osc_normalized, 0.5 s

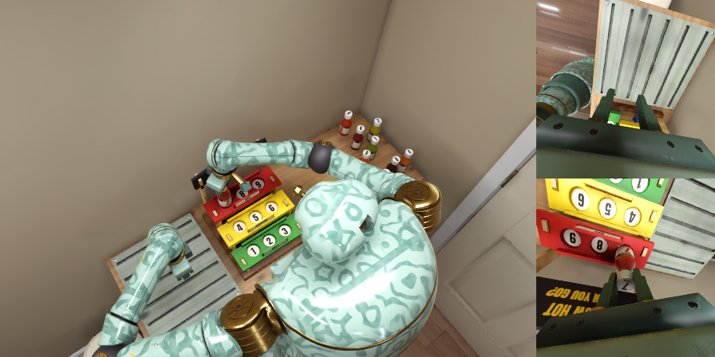R 483 75 1025, 13 7 -99, -48 88 0, 27. L 343 300 984, -1 -1 -100, 100 0 -1, 39. Base. Camera -114 298 2168, 41 -27 -87, -56 -83 -1

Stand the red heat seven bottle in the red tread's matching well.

[-0.002, -0.002, -0.036, 0.000, -0.003, 0.001, 0.70, 0.000, 0.000, 0.000, 0.000, 0.000, 0.000, 0.30, 0.000, 0.000, 0.000]
